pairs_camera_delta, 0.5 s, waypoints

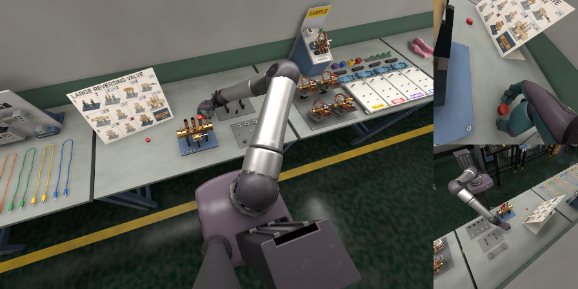R -72 -176 1005, -1 46 89, -92 -35 18, 38, tips 15 21 124, 24 73 125, 6 73 125, -10 41 66, -22 39 60. Base. Camera 823, 0 -46 -89

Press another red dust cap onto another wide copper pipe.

position x=+0 y=+0 z=+0 rotation rx=+0.0 ry=+0.0 rz=+0.1 grip=-12 thumb thumb_x=+0 thumb_y=+6 thumb_z=+0 index index_x=+0 index_y=-7 index_z=+0 middle middle_x=+0 middle_y=-7 middle_z=+0 ring ring_x=+0 ring_y=+0 ring_z=-1 little little_x=+0 little_y=+0 little_z=+0 | base forward=+0 left=+0 turn_left=+0.0
